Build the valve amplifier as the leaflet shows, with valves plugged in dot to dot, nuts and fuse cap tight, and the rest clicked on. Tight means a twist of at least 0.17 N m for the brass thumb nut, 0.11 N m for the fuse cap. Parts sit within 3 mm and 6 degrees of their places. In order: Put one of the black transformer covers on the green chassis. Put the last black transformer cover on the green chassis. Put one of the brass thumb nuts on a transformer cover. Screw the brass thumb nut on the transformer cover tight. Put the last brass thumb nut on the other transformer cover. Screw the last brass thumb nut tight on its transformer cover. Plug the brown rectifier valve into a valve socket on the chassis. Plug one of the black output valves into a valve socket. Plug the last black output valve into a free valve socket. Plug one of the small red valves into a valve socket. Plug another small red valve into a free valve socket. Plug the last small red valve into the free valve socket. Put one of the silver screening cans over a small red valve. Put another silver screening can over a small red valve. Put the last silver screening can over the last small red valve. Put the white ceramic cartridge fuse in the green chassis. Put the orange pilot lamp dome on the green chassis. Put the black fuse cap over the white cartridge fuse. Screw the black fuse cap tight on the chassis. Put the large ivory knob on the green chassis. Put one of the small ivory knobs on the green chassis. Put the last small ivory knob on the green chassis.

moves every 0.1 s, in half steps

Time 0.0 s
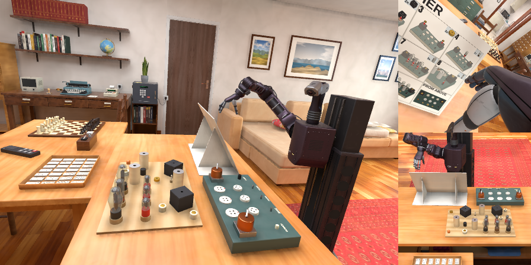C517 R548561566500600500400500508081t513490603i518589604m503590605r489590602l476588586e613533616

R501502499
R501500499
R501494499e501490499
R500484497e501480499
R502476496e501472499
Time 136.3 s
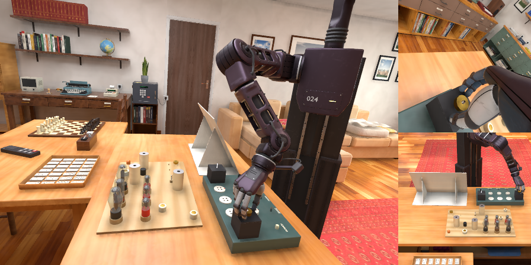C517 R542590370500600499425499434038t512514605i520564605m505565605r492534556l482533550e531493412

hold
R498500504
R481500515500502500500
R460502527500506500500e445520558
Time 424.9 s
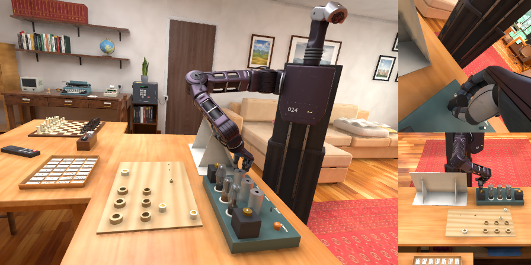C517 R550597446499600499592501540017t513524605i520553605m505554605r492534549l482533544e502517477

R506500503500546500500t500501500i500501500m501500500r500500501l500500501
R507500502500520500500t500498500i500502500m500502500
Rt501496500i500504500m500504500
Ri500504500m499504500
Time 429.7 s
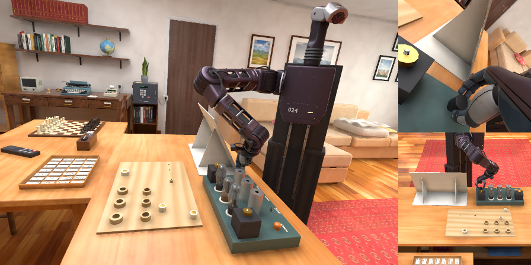C517 R551597446501600499486501599025t513521605i520558605m506558605r492534556l482533549e513512449

R503500500501422501500t500505500i500496500m500495500
R504502502500460500500t500502500i500496500m500495500
Rt500499500i500496500m500499500
R503502503500500500500t500504499i500499500m500498499
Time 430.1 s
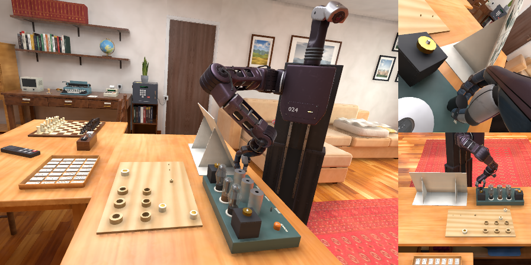C517 R551597446501600499461501592021t513521605i520554605m506554606r492534556l482533550e519509441

R504502502500520500500t500515496i499496499m499495498r500500498l500500499
R506502500501556501500t501518494i499495498m499493497l500500498e468498539
R504500502500584500500t501514496m500494497r500500497
R503500503499594501500t501515495i499494498m500493497l501500498
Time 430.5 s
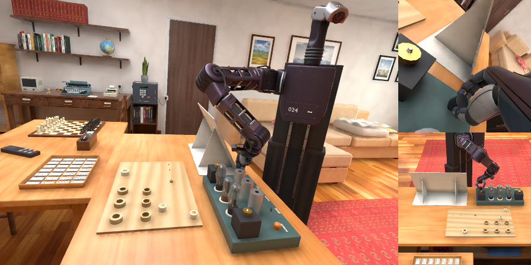C517 R551598446501600500492500600018t513524604i520555605m505554605r492534554l482533548e515510446

R504500504499596501500r500500498l501500498
R506500503500598500500t501516495m499492497r500500498e449518598
R506500503500596500500t502518494i499493498m499491497r500500498l500500498e453530608
R506500503500596500500t502521493i499492497m500491496r500500498e460536615
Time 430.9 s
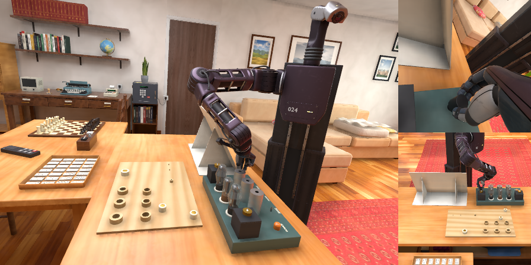C517 R551598446500600499555501584018t513524604i520554605m505554605r492533551l483533546e507513462

R506500503500596500500t502522492m500491496r500500498l500500498e468534618
R504500504500596500500r500500498l500501498
R506500503500580500500t501511497i499496499m500495498r500500499l500500499
R506500503499548501500t501500500i500500501m500499500r500500501l500500501
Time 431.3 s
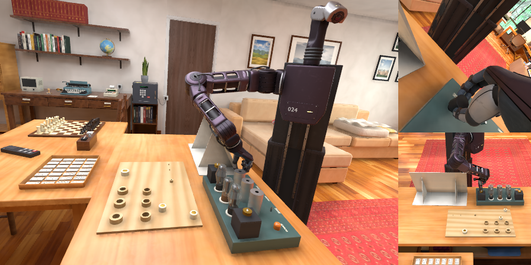C517 R551598446500600500594500535017t512524604i520553604m505554605r492533549l482534544e502518481

R506500500499518501500t501498500i500503500m500502500
R506500500500504500500t501496500i500504500m500504500
hold
hold
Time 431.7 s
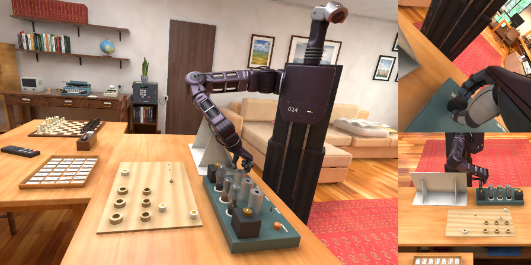C517 R551597446500600500596500527026t512519604i520558605m505558605r492533550l482533545e502518484

Ri500501500m500502500r500500502l500500501
R504500502499494501500i500501500r500500503
R504502502499462501500i500502500l500500501e504498469
R504502502500426500500r500501503l500500501
R503502500501406501500r500500502l500500501
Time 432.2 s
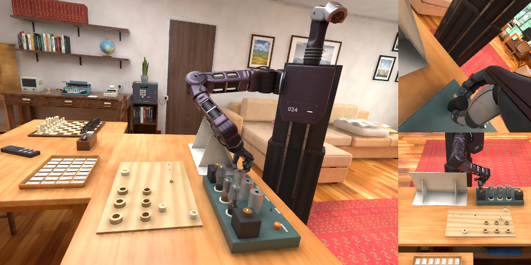C517 R551598446500600499587501550028t512519604i520559605m505559605r492533553l482533546e502517477

R504500499501402501500l500500501e519500421
R504500502501402501500r500500501l500500501
R504502502500402500500l500500501e526484423
R504502502499404501500l501499503e535466415
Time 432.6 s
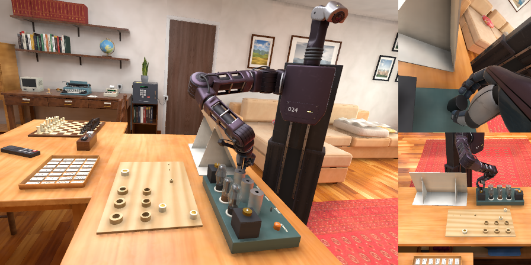C517 R551597446501600499544500590028t512519604i520560605m505559605r492533555l482533547e508517460

R504500502500404503500t500505500i500496500m500495500e542458413
R504500502500402503500e546458421
R503500500501408501500i500496500m500495500e543468435
R503502500500442500500t500499500i500496500m500495500
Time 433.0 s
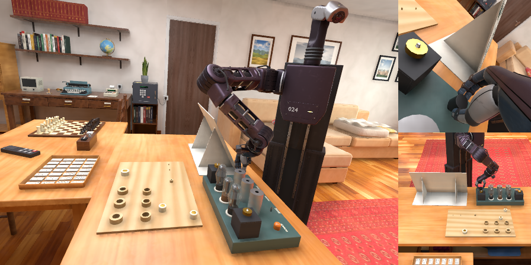C517 R551597446501600499470501595021t513522605i520556605m505555605r492534555l483532550e518510442

R503502503t500500499i500500501m500499500
Rt500509498i500497499m500496498r500500499l500501499
R503502500501506501500t501518495i499493498m500493497r500500498l500500498
R504500502501538501500t502523493i499491497m499491496r500500497
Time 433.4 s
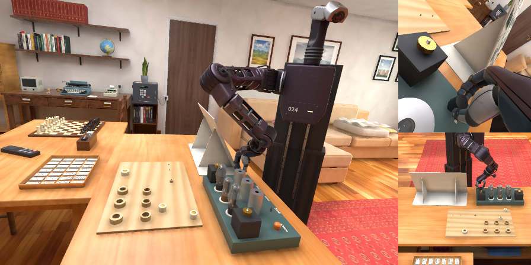C517 R551598446501600500462501592018t513523604i520554605m506554605r492534554l482533549e519509440

R504500502500572500500l500500498e459498553
R503500503499592499500t502522492i499491497m499489495r500500498l501500498e448504574
R503500503500596500500r500500498
R504500504500596500500r500500498l500500498
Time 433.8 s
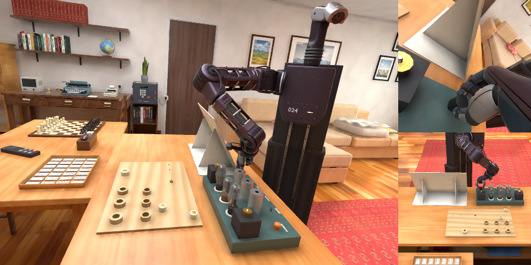C517 R551598446501600499516501599017t512524604i520553605m505554605r492534552l483533547e512510451

R506500503500596500500e452528603
R506500503500596500500r500500498l500500498e456540616
R504500504500598500500e465540618
R504500504499596501500
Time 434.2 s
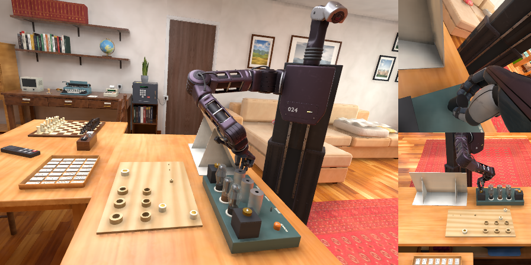C517 R550598446500600499568500573017t512524604i520553605m505554605r492533550l482533545e504516471

R506500503499590501500t502517495i498494498m500492497r500501499l500501499
R506500503500564500500t501506499i499498500m500497499r500501500l500501500
R507500502500532500500t500499500i500501500m500501500r500500501l500500501
R506500500t501497500i501503500m500503500
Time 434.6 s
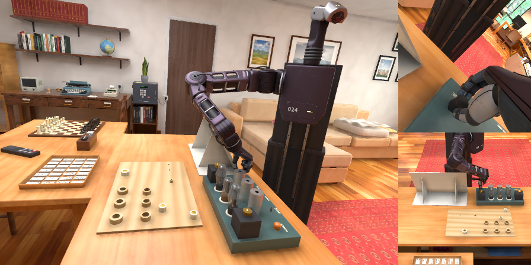C517 R551598446500600499596500528019t511522605i520554605m505555605r492534549l482533544e502517483

Rt501496500i501505500m500504500
hold
Ri500502500m500502500r500500501
Rt501499500m500501500r500500503l500500502
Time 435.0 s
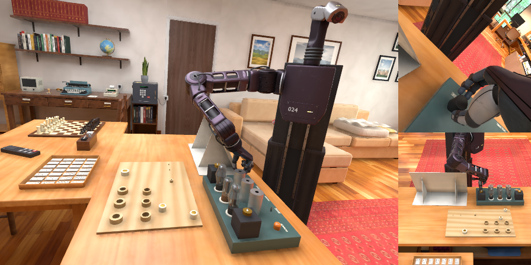C517 R551597446500600499596501527027t512519605i521559605m505558605r492534550l482533545e502517484

R504502502500480500500i499501500l500500503
R504502502500444500500m501501500r499500503l500499502e506498453
R506502500500414500500r499500503l500500501
R504500499501404501500l500500501
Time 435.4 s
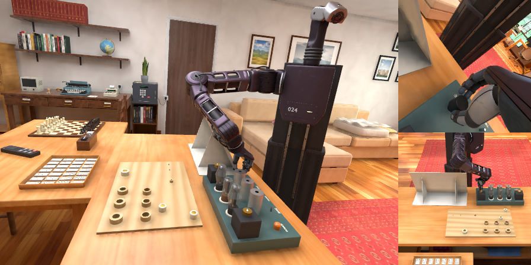C517 R551598446500600499583500556028t513519605i520559605m505559605r492533554l482532548e503517475

R504500502500402503500l500500501e521500426
R503502503500402503500l500500501e525492424
R504502502500400500500l500500501e532480417
R506502500501402501500e538460412
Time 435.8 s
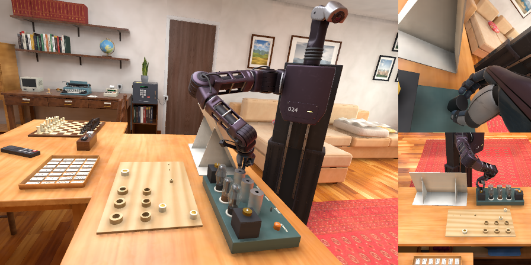C517 R551598446501600499528501596029t513519605i520559605m506560605r491534555l482533549e509516458

R503500500500402503500t500505500i500496500m500495500l501500501e543458418
R503500500500404503500e547460425
R503500503500424500500t500505500i500496500m500495500
R503502503500458500500t500502500i500496500m500499500
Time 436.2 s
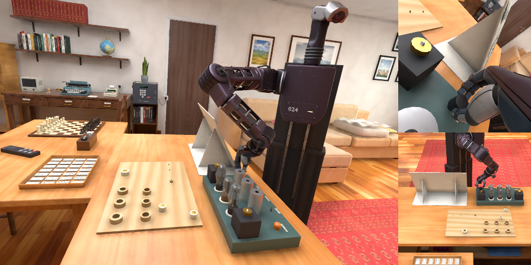C517 R551598446501600499466501594021t513522605i520556605m506555605r491534555l482532550e519509441

Rt500499500i500496500
Rt499505499i500499500m500497499
R504502502501522501500t500515496i499496499m499493498r500501498l500501499e482494519
R506502500501556501500t502523492i499493497m499490496r500500497l500500498
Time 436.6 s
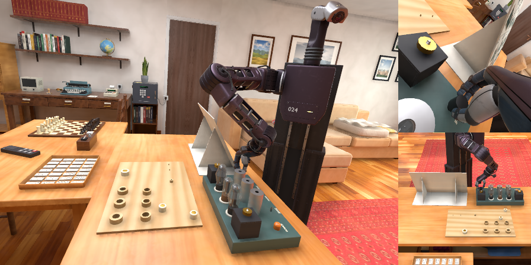C517 R550598446501600499464501593019t513523605i520554605m505554605r491534555l482533549e519509441

R504500502500584500500t502523492i499491497m499490496
R504500504499596499500t502522492i499490497m500488495r500500498l501500498
R504500504500598500500r500500498l501501498
R506500503500596500500r500500498e451522596
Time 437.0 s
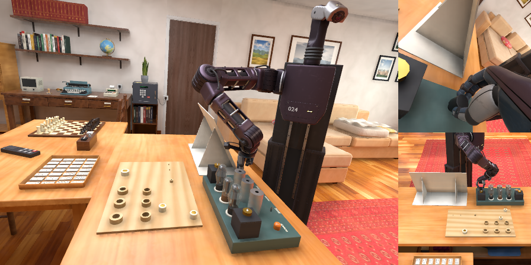C517 R550598446500600499525500597017t513524604i520553605m506553605r492534552l483533547e511511453

R506500503500596500500i498492497r500500498l500500498e455532606
R506500503499596501500e458536619
R506500503499596501500r500500498l500500498
R506500503500596500500
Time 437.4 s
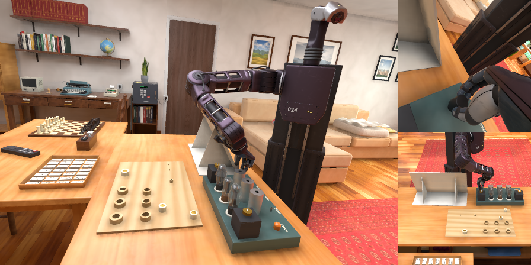C517 R551598446500600499580501561017t513524604i520553605m506553605r492534550l482533545e503517473

R504500502500578500500t501512497i499496499m499494498
R504500502500546500500t501500500i501500500m500499500r500500501l500500501
R506500500500518500500t501498500i500502500m500502500
R506500500t501496500i500504500m501504500
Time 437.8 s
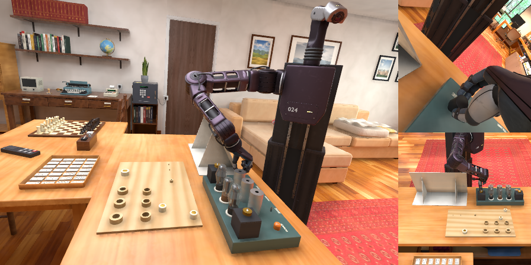C517 R551598446500600500596500527020t512522605i520554605m506555606r492534550l482533545e502517483

Rt500496500i500506500m500506500r500500502l500500501
Rm500504500r500500503l500499503
Rt500499500
R504502502499494501500r500501503l500500503
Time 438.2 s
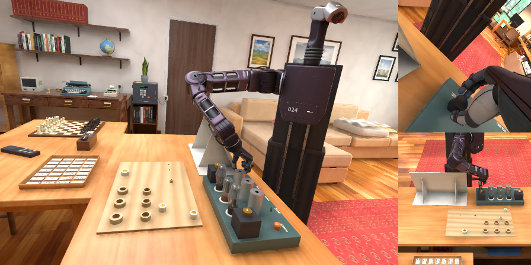C517 R551598446500600500596500527029t513518605i520560605m506560605r492533553l482533547e502517483

R504502502499462501500r500500502
R504502502500426503500r500500502
R506502500501406501500l501500501e515500420
R506500500501402501500
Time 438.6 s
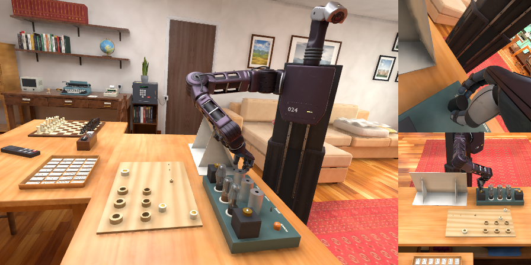C517 R551598446500600499577501563029t513518605i520560605m506560605r492534555l482533549e503518473

R504500502500402500500
R504500502500402500500e529484420
R504502502501402501500e535470415
R503500500500404503500t500506500i500496500m499494500e542462416
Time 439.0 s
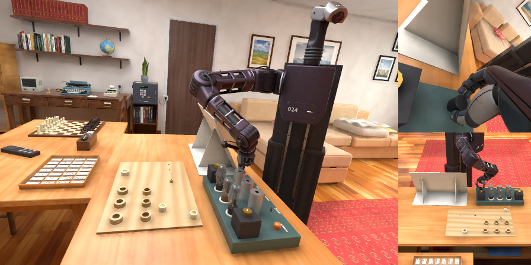C517 R551598446501600499528501596029t513518605i520560605m506560605r492534555l482533550e510515455

R503502500500402503500e543460423
R503500500500408500500t500506500i500496501m500494500e544464433
R503500503500440500500t500500499i500496501
R503500503i500495500m500500499
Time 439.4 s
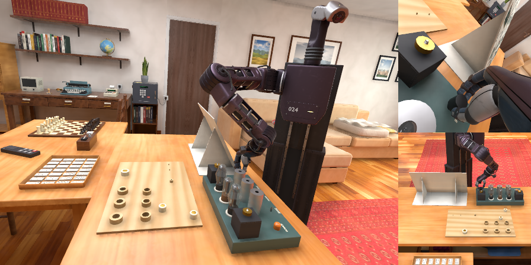C517 R551597446501600499462501592020t513523605i521556606m505555606r492534555l482533550e519509441

Rt499503499i499497499m500497499
R503502500501508501500t500513497i499495498m500494498r500500499l500500499
R506502500501538501500t501520495i499494498m500492497r500500497l500500498e475496529
R504500502500572500500i499493498m500492497
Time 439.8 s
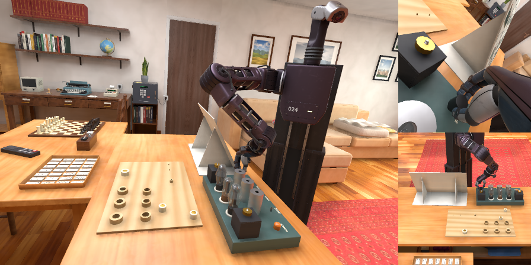C517 R551598446500600500469500595018t513523604i520553605m506554605r492534554l482533549e519509441

R504500502500592500500l501500498
R503502503500596500500m499491496r500500498l501500498
R504500502499596501500t502518494i498492498m499490496r500500498
R506500503499596501500t503520493i498492497m499489495r500500498l500500498e450528605
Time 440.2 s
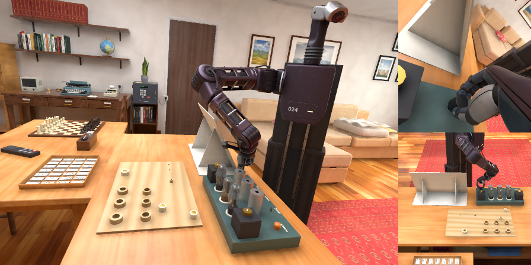C517 R551598446500600499533500594017t512524605i520553605m505554605r492534551l483533546e510511454

R506500503500596500500t503522492i498491497r500500498l500500498e453536619
R504500504500596500500t502517495i499493498m500491497r500500498e464540619
R504500504500594500500t502519494i499492498m500491497r500501498l500501498
R506500503500590500500t501516495i499494498m500493497l500501499
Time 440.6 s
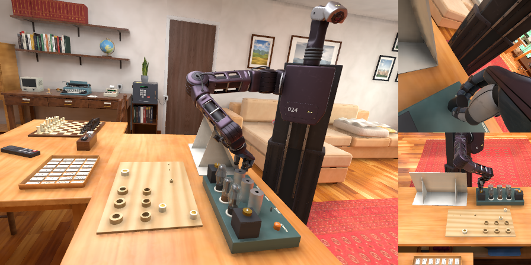C517 R551598446500600500584500554017t513524605i520553605m506553605r492534549l482533544e503517475

R504500502500562500500t501506499i500498500m499497499r500500501l500500501
R504500502499532501500t501499500i500501500m499501500
Rt501497500i500503500m500503500
Rt501495500i499505500m500504500
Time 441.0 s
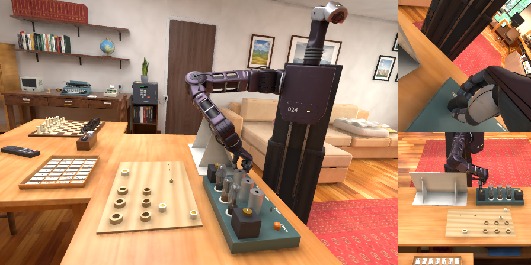C517 R551598446499600499596501526021t512521605i520555606m505556606r492534550l482533545e502517484

Ri500506499m500505499r500500502l500500501
Rt500498500i500504500r500500503l500499503
Rr500500503
R506502500500480500500r499501503l500500503
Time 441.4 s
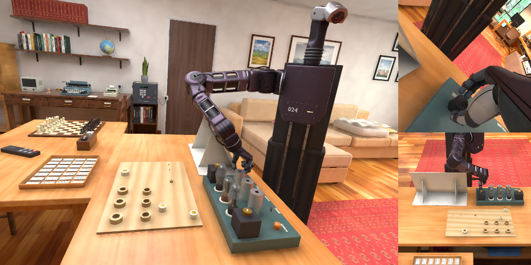C517 R551598446499600499596501527030t513518605i520560605m505560605r492534553l482532547e502517484

R504502502500444500500t500501500i500499500r500500502e507498449
R506502500500414500500r500500502
R504500499501402501500l500500501
R504500502501400501500e522498421
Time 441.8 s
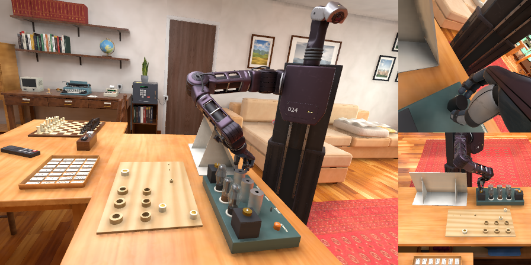C517 R551598446500600499572500570029t513519605i520560606m505560605r492534555l482533549e504517470

R503500503499402501500
R504502502499402501500e531482422
R504502502501402501500e538466415
R503500500501402501500t500506500i500494500m500496501e546462415
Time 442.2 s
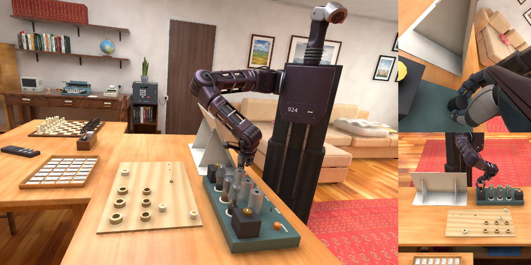C517 R551598446501600499511501599029t513519605i520560606m505560605r492534555l482533550e511514453

R503500500499404501500e547460425
R504502502499424501500t500506500i500494500m500495500e538468447
R504500502501460501500t499500500i500499500m500494500
Rt499500499m500494499
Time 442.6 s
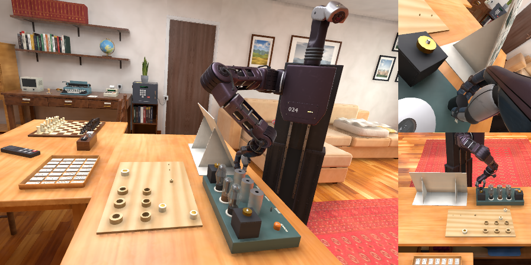C517 R551598446501600499461501592020t514523605i520555606m505555606r492534555l482533550e520509440

R503502503500500500500t499504499i500497499m500499499
R504502502500522500500t500513497i499493498m500497498r500500499
R504500502500556500500t501520494i499491497m500494497r500500497l501500498
R504500502500584500500m500493497
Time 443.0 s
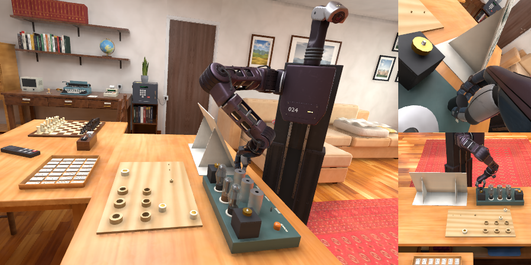C517 R551598446501600500476500597018t513524605i520554605m505554605r492534554l482533549e518509442

R504500504499594501500i498491497m500492497
R504500504499596501500t502519494i498490498r500500498l501500498
R506500503500596500500t502521493i498490497m500491497r500500498e449520598
R506500503500596500500t503523491i498489496m499491496r500500498l500500498e453530608
